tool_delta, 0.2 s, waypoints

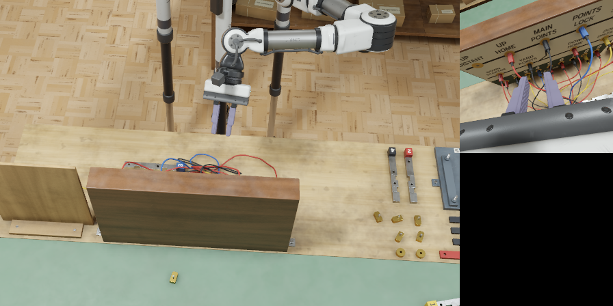R 12 1291 930, -13 70 -70, -98 -1 18, 26. Base. Camera 1596, 2 83 55, 100 -3 0

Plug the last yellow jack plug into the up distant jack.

R481550481490500510500 B500500500
